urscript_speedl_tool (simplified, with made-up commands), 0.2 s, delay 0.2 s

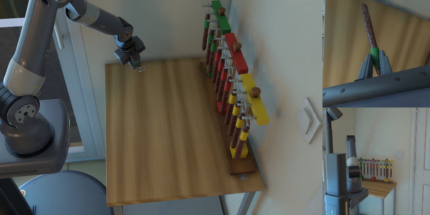R -97 960 1075, 18 95 26, 77 -30 56, 17. Base. Camera 1078, 1 75 66, 100 -1 0

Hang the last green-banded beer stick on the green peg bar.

speedl(in_tool([-0.056, 0.124, -0.034, -0.11, -0.41, -0.58]), a=5)
rq_move(220)
set_base([0.000, 0.000, 0.00])
